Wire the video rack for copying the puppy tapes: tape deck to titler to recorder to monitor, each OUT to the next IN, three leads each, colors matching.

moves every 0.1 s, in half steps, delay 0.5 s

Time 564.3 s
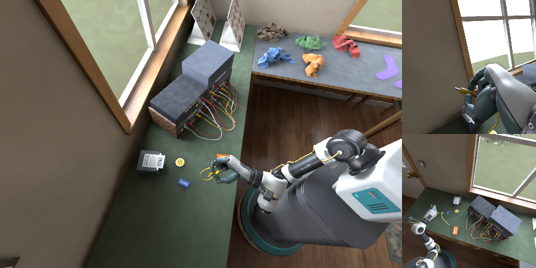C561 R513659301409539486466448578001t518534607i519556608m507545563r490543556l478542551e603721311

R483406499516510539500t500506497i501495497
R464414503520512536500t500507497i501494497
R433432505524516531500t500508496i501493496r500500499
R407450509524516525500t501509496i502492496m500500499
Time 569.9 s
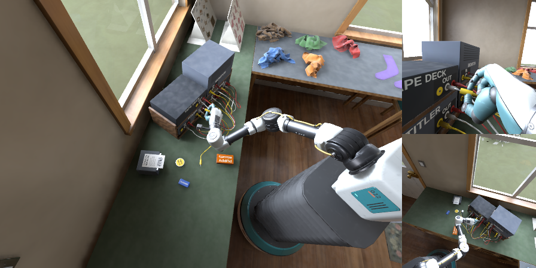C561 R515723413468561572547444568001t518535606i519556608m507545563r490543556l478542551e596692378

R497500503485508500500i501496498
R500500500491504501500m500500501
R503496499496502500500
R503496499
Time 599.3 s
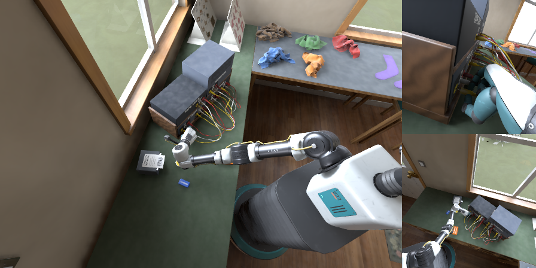C561 R483752391483583553559465573001t517534606i519556608m507545564r490543556l478542551e554704336

R498496501t502510495i502491495m500499501r500499501
R494494502t502513493i502487492
R491494502500502500500m500500499
R490494503501502502500t503515492i502484490r499501499
R488496505501504502500t503518490i502482487l500500499
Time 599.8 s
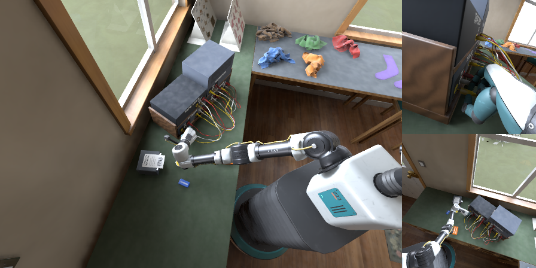C561 R483752391483583553559466573001t517534606i519556608m507545564r490543556l478542551e554704336

R488496505t504520488i504480485
R488494505t504523485i505478483
R487494506500502503500t505525483i506476480
R485494507t506526482i507475479
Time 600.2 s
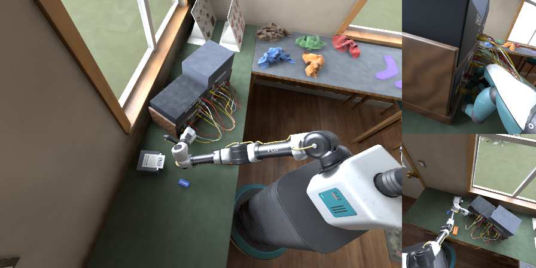C561 R482751391483583553559465573000t518535605i521557608m507544564r490542557l478542552e552703335

R485494504
Rt506525482
R488492505
hold
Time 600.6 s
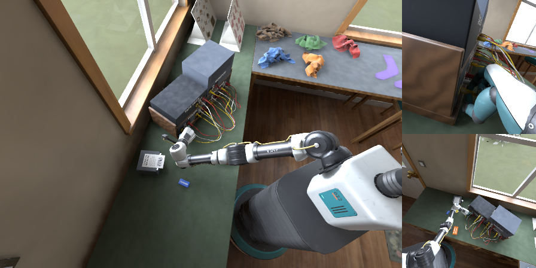C561 R481752392484582554561465571000t516536605i518557608m507545563r489543556l478542551e548698333

hold
hold
R495492504500496500500
R500492503499494498500
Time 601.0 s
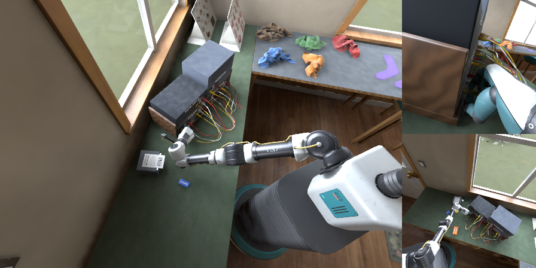C561 R480752393484582554562466570000t515537605i518558608m507545563r489543556l478542551e543693330

R506492500499494498500
R510492499499494498500
R510492497
R509492498
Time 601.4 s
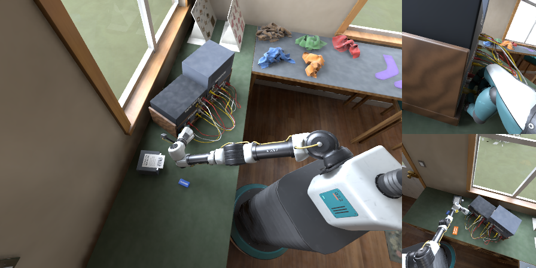C561 R479752393484582554562466570000t514538604i518558608m507545563r489543556l478542551e542692330

hold
hold
Rt502514492i503485491
Rt499500500i500499500
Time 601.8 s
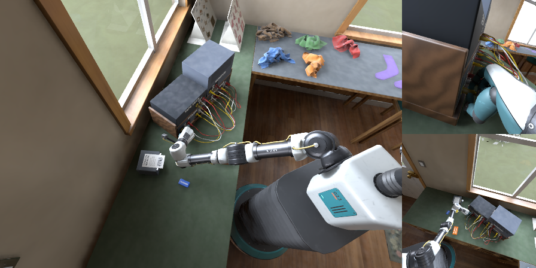C561 R480752393482583553559466573000t516537605i518558608m507545563r489543556l478542551e550701334

Rt500498500i500502500
Rt500496500i499505500
Rt501493501i499508499m500499503r500499502l500499501
Rt501492501m500499506r500500504l501497503
Rt501495500r500499505l500499504
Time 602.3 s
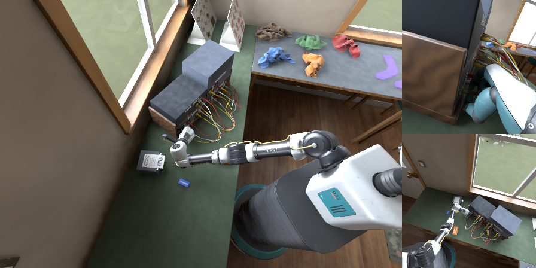C561 R480752393483583553559466573000t516537605i518557608m507545563r489543556l478542551e550701335

Rt501499500i500501500m499500506r500499503l501499503
Rm499500506r501497504l500501504
Rt500501500r501498504l501499504
R503494497l501499504
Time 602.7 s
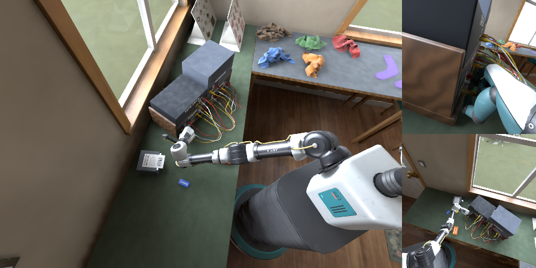C561 R481751392483583553559465573006t516532606i518562608m507545563r489543556l478541551e551701335

R503492497r500500502
R505486493r500500502
R508476488
R517462480
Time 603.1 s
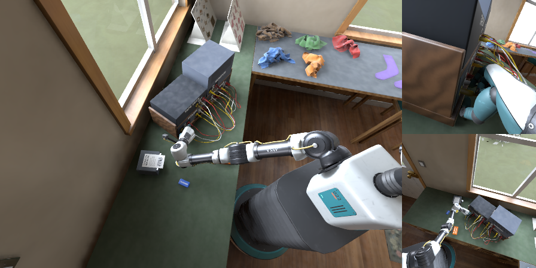C561 R481751393483583553559466573012t517528607i517566608m506544572r490541562l478540555e551701335

R532448470
R537450469
R527468480
hold
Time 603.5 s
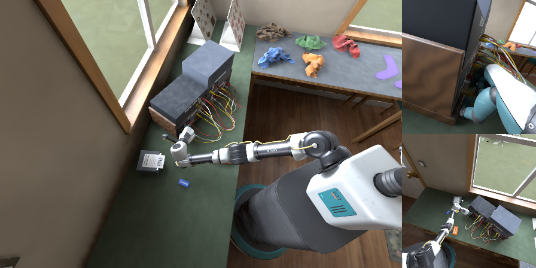C561 R481751392483583553559466573012t517528607i518566608m506544574r490540565l479539559e551702335

hold
hold
hold
hold
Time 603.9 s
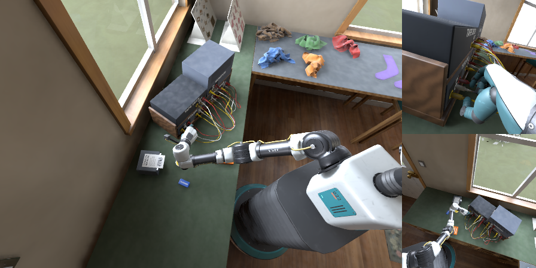C561 R485743387482583553559466573012t517528607i518566608m506544574r491540566l479539559e558707339

hold
hold
hold
R509476495501498502500t499490501i499510500
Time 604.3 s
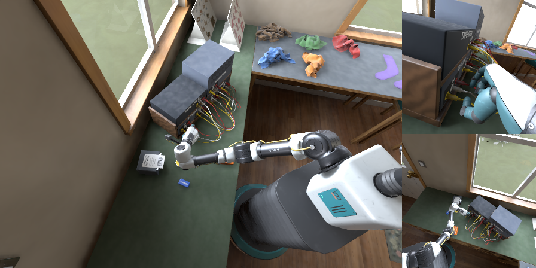C561 R486742387483583553559466573012t517528607i518566608m506544574r491540566l479539559e559708339

R514456491504496505500t497483509i497520512
R512454495512488514500t498477515i497529517
R503470500518482521500t499470514i499530512
R497486503521476525500t503475507
R492492499521476525500t501486501
R493496495521474525500t499495500
R495496488519472526500
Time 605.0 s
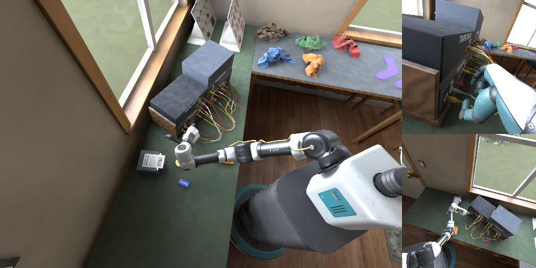C561 R487738386481582554558466574025t516520609i516576612m506544574r491540566l479539559e561709341

R501492483519472526500
R506486476519472526500
R514474470519476526500
R524460464520480527500
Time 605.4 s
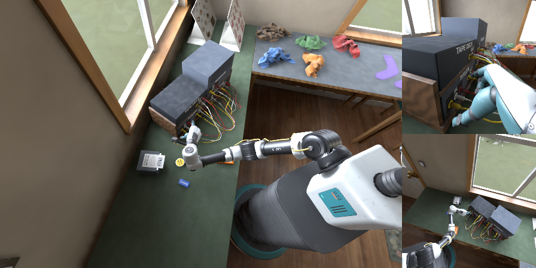C561 R486734386462571559553465577070t517489623i515605624m506544574r491540566l479539559e570713345

R542440462522488529500
R556424464524498529500
R564412464522508529500
R567410465520514527500
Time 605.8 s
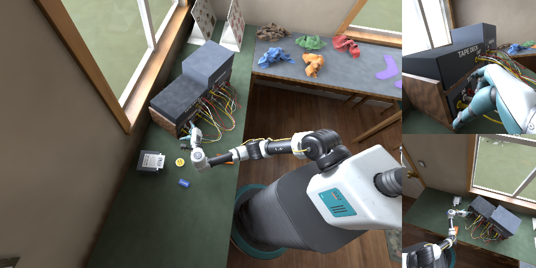C561 R484733384441556558545462581071t515488623i515605624m506544574r491540566l479539559e579717348

R570410465518516527500
R571414464518516527500
R569414458518512527500
R566416455518510527500
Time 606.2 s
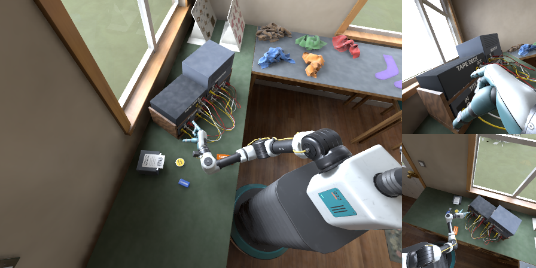C561 R491722377427535559545459580071t515488623i515605624m506544574r491540566l479539559e589719351

R556426455518504524500
R545438460517500520500
R528454468514496514500
R518466475511496509500
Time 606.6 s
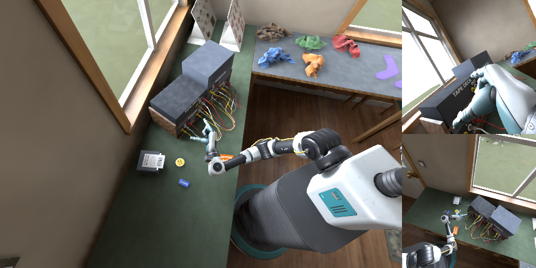C561 R504705371429515568559459570071t515488623i515605624m506544574r491540566l479539559e594720351

R508482485507498505500
hold
hold
hold
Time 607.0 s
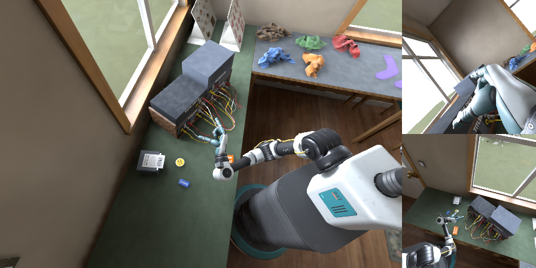C561 R515690363430496571567462564071t515488623i515605624m506544574r491540566l479539559e597722349

hold
hold
R500498497
hold
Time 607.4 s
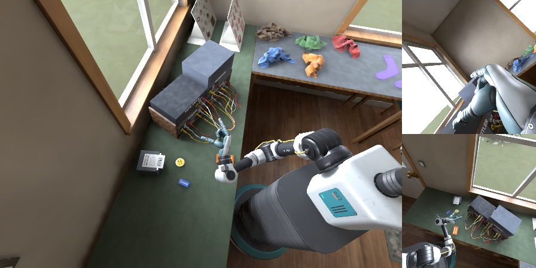C561 R517686360429490570568462563071t515488623i515605624m506544574r491540566l479539559e598722348

hold
R503496495490490501500
R506496492479482500500
R511496491472476498500
R511496491472474498500
R509498492472474498500
R508498494472474498500
R508498494472476498500
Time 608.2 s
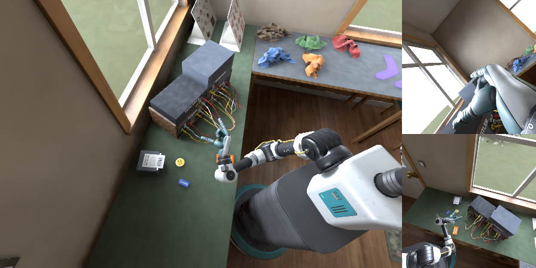C561 R517686359428491569567463564071t515488623i515605624m506544574r491540566l479539559e599722348

R509496492475478498500
R508496494483486499500
hold
hold
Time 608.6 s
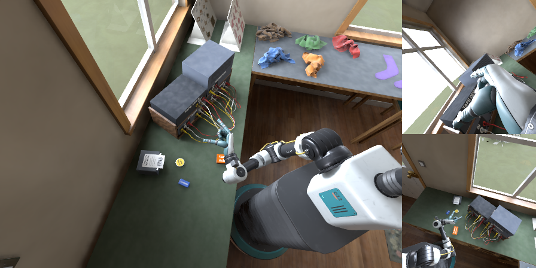C561 R518687358418503557554476580071t515488623i515605624m506544574r491540566l479539559e605723347

hold
hold
hold
hold
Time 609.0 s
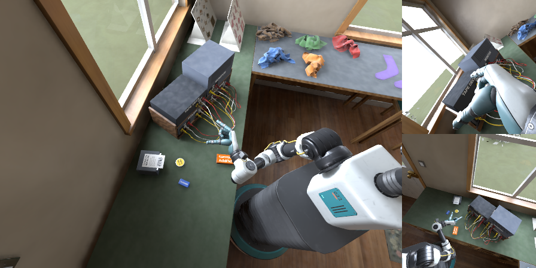C561 R519687356411513543542489590071t515488623i515605624m506544574r491540566l479539559e609723348

hold
hold
hold
hold
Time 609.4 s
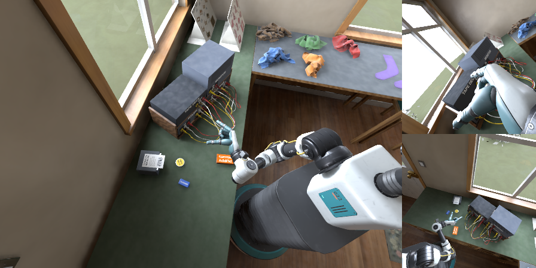C561 R519687356410513543541490590071t515488623i515605624m506544574r491540566l479539559e609723348

hold
hold
hold
hold
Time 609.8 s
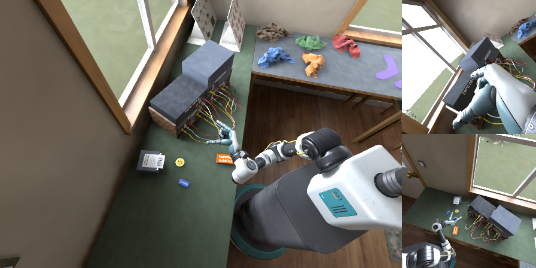C561 R519687356411513543542490590071t515488623i515605624m506544574r491540566l479539559e609723348

done
